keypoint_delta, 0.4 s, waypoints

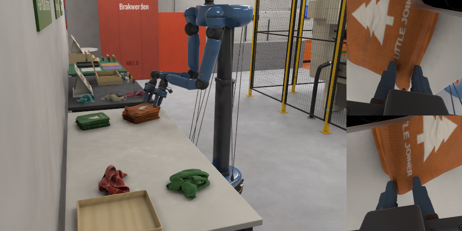R -215 699 2493, -31 91 -28, -67 -42 -61, 28. L -130 700 2392, -31 91 -28, 68 42 60, 28. Base. Camera 800, 0 31 95, 100 0 0

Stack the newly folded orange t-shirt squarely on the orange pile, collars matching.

R488464489505499505516511514 L488462487509502507517513513 B500500500
